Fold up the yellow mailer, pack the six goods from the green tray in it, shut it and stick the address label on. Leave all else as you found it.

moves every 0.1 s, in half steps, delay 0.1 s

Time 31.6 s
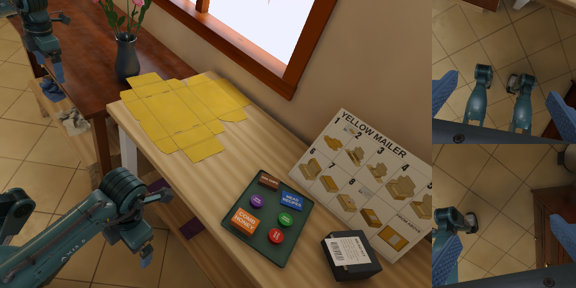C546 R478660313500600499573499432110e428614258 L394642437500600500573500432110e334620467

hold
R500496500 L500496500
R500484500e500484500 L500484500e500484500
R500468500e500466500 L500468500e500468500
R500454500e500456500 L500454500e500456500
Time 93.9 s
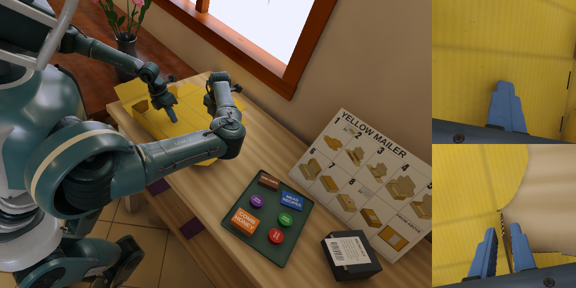C546 R535683450516597518575500433018e526619366 L493693456549586487557457431000e393633474

R500504502
R502504502500500500494
R502504502500500500496
R502504502500500500497
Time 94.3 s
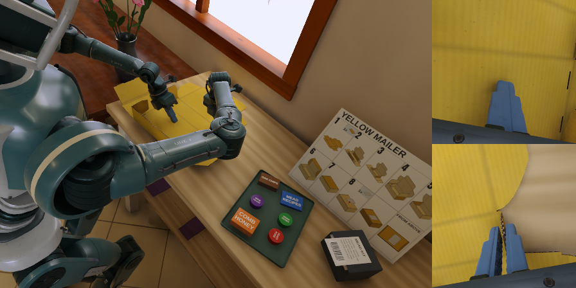C546 R535683450516597518575500433007e526619366 L493693456550586487557457431000e393633474

hold
hold
hold
R491494488499500496497 L497538497
R478484474501500494500 L497542497
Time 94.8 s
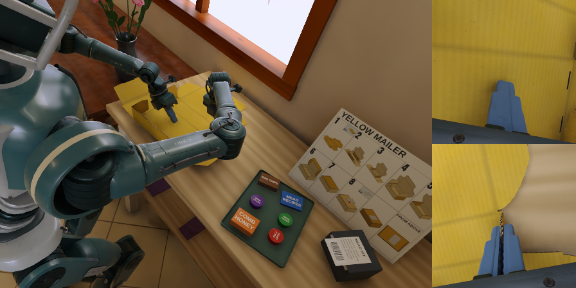C546 R535683450516597519574501433003e526619366 L493693456550586487557457431000e393633474

R467480464503498493500
R464484461503498495500 L498544498
R462492459502496498500
R460498460500494500500
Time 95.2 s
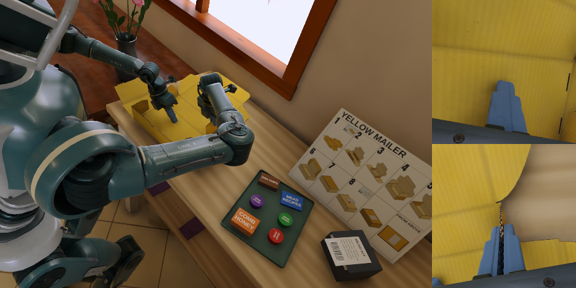C546 R530679444523595524573500432003e531616359 L493693456550586486557456430000e393633474

R458508458498494500500
R457516456498496500500
R460528458498496498500
R463536461498494498500
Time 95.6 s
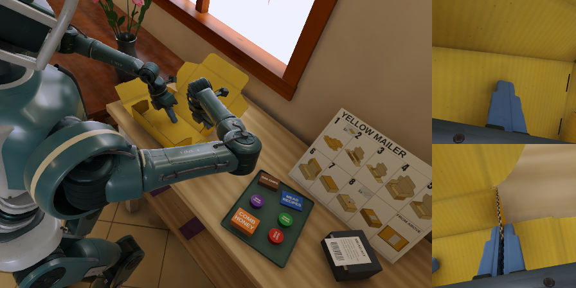C546 R524678437526592529573500432003e534616352 L493693456550586486557456430000e393633474

R468548466
R475558473494496501500 L496538501
R484562483 L498518500
R494562493 L494488499
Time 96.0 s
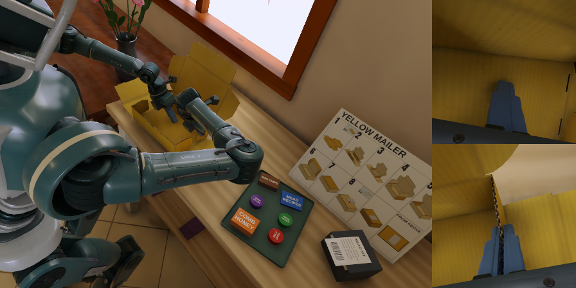C546 R518683431529590532573501432003e535618349 L493693456550586487557456430000e393633474

R502552500 L482442500502498508500
L468402503504498507500
R501526496 L448388506504498507500
L426402507504498507500
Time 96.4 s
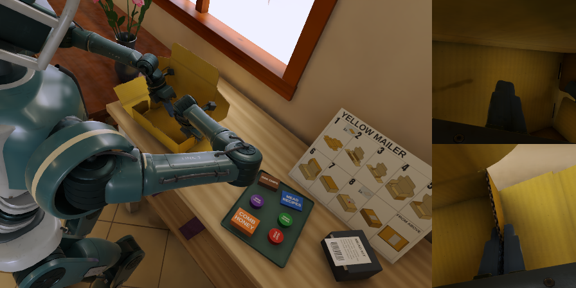C546 R517688431528590532574501433003e535621349 L489682456547588489559459430000e390627476

L399442506504498509500
L380478507504498509500
L369500509504496509500
L368506514504496509500
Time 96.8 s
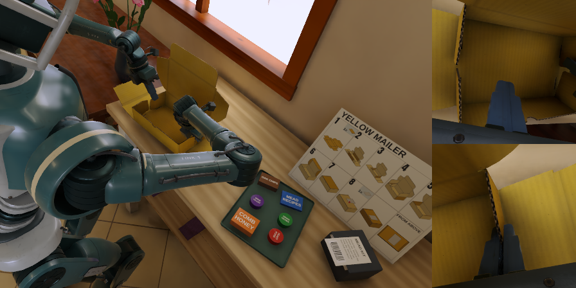C546 R517688431528590532574500433002e535621349 L469668457542590492562465430000e373619478

L368510522502498510500
L372514531502498510500
L376524542504498509500
L384538549504498509500
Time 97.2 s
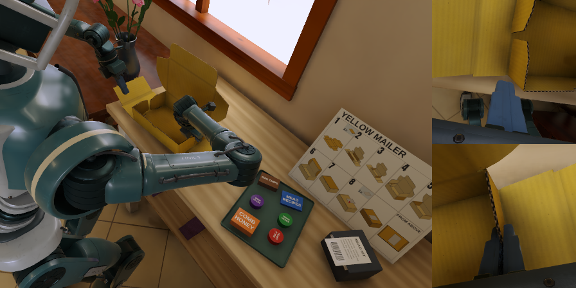C546 R517688431528590532574500433002e535621349 L442670461537593496566471431000e347617472

L405560559504498509500
L430576569504496509500
L478572585504496507500
L522556596504498507500e551512534
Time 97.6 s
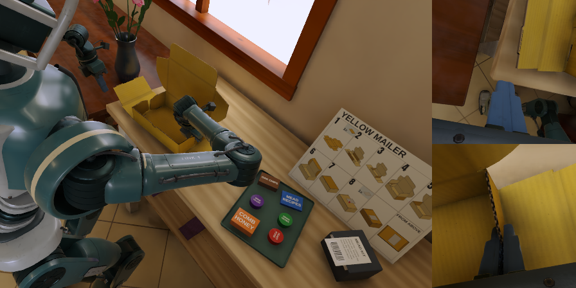C546 R517688431528590532574500433002e535621349 L422681473532595500569477431000e331616463

L555534590504498507500
L568514575506498507500
L549504542
L520500518502498502500
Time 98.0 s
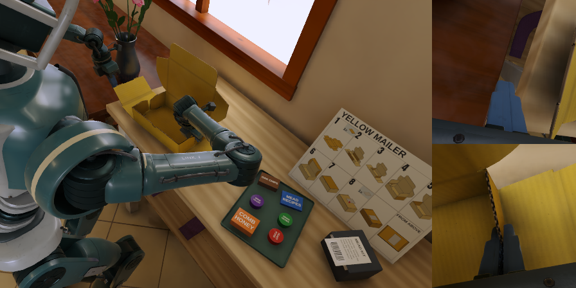C546 R517688431528590532574500433002e535621349 L430689491527596502571482432000e344619471

hold
hold
L519498483
L534494470500498502514
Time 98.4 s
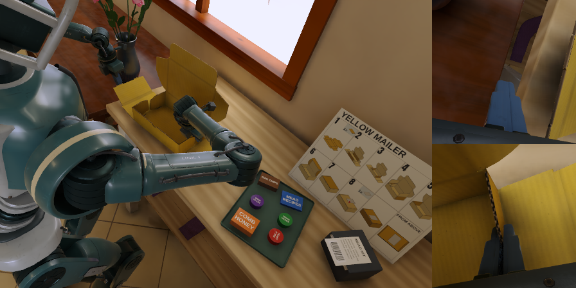C546 R517688431528590532574500433002e535621349 L432689493527596504571483432000e347619472

L537478465503498503507
L533462472503496505516
L531450474505498505500
L537448471504498507519
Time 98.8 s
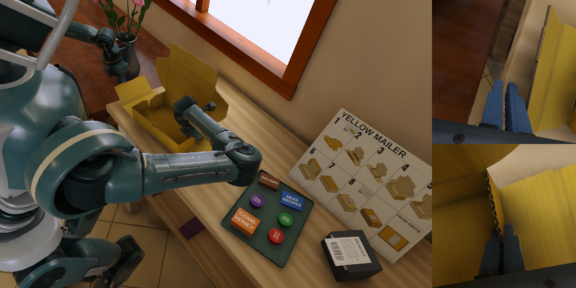C546 R517688431528591532574500433002e535621349 L438684486525597506573485433010e352619474

L542452470500498510500
L548458469496500511516
L554462467492500512500e569482515
L558466466491500512508e581480512
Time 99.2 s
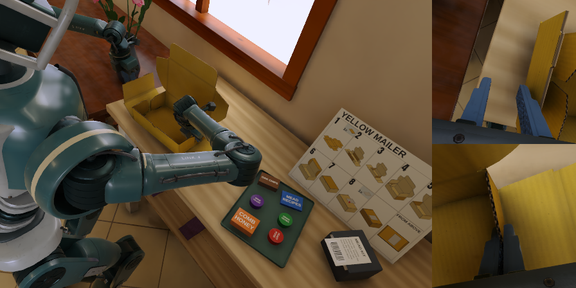C546 R517688431528591532574500433002e535621349 L447674480519598507574491434038e362616477

L560474466491500514500
L562482465491498514508
L561488464491498514500
L557496462495500513512
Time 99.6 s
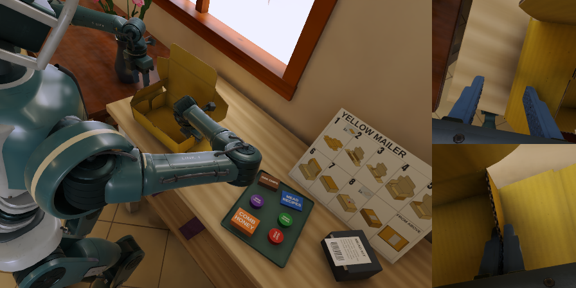C546 R517689431528590532574500433002e535621349 L459667472509600500575494435053e379613478

L550516466500500510500
L539534473504500507512
L526548480
L517554486500500502488
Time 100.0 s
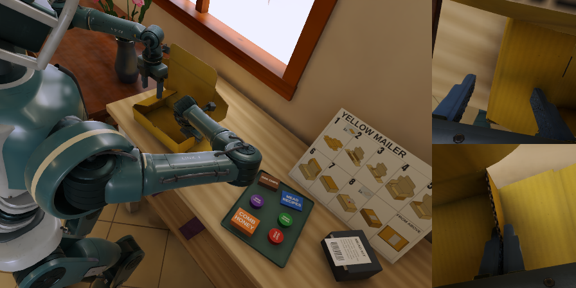C546 R517689431528590532574500433002e535621349 L469669465501600500576499435073e394613476

L510556491
L507558496500500500482
L500558502
L498564500498500500482
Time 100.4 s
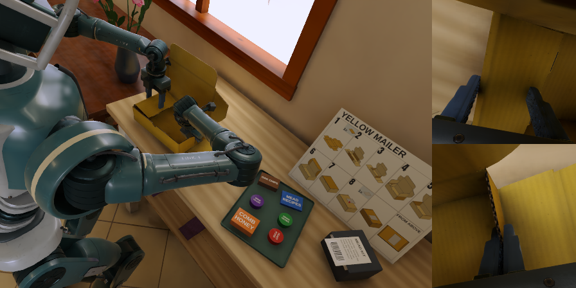C546 R517689431528591532574500433002e535621349 L471679463500600501576501435054e398618475

L493558506
L493548506498502498478
L492528508
L491516506500500498480
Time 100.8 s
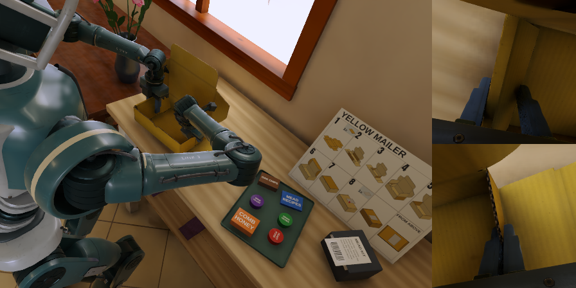C546 R517689431528591531574500432003e535621349 L469689465499600501576501435030e397622475

L493506504
L497500503498500500491
L497496503498502502493
L498494502500502500495
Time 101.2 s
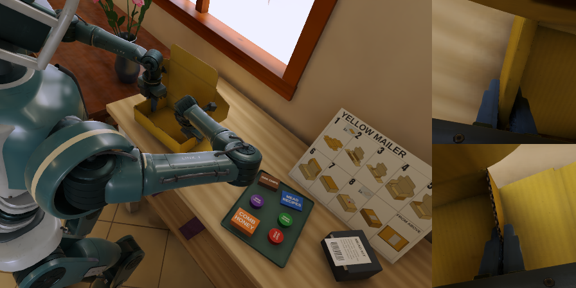C546 R517689431528591531574500432003e535621349 L467690466500600500576500435010e394623476

L500492502500500500495
L500494502500500500495
hold
hold
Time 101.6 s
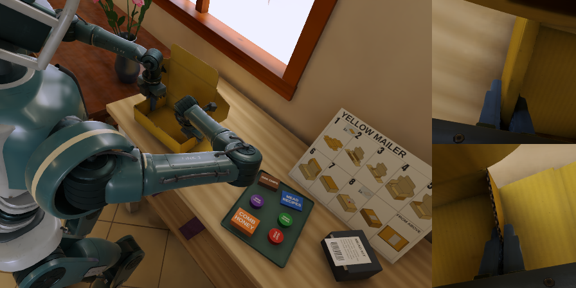C546 R517689431528591531574501433003e535621349 L467689466499600500576501435009e394622476

L500500502509502488508
L503502503522502479500
L503504503529502473500
L503504503530502471500
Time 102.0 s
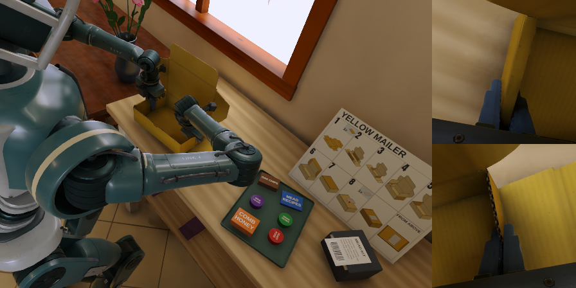C546 R517689431528591531574500433002e535621349 L467689467505600508576501435009e392622476

L500506502529502473500
L500506502527502473500
L500510500525502476500
L498512500520502479500
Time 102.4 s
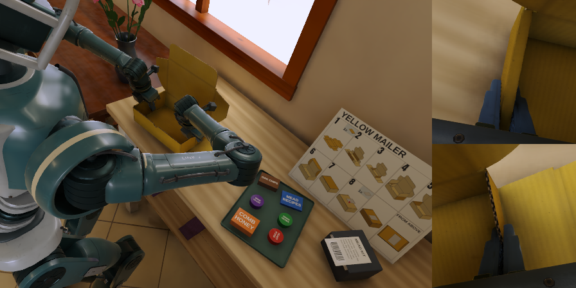C546 R517689431528591531574500433002e535621349 L468689468524593529576500435010e386623477

L498520498511504487500e487512499
L498526498503502495508e496508499
L498534498
L497538497
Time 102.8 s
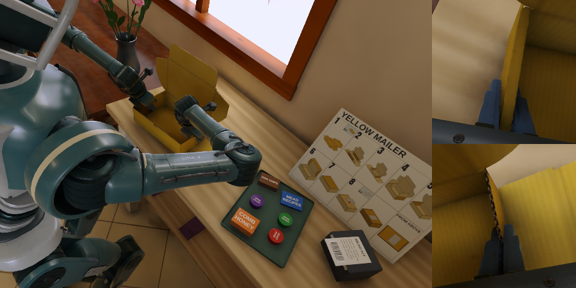C546 R517689431528591531574500433002e534621349 L468690468533586539577500436010e384625477

L498542498
L496548499
L493546504
L489544507
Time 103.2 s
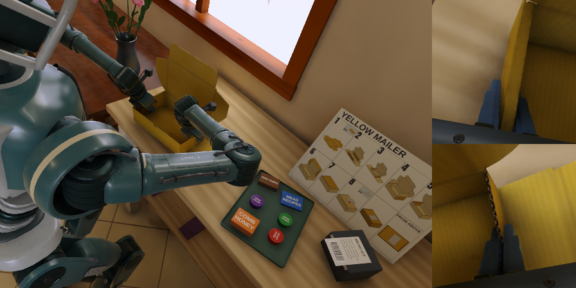C546 R517689431528591531574500433002e534621349 L468691468533586538577499436011e384625477

L496544501
L501544496
L502544498
L498544500
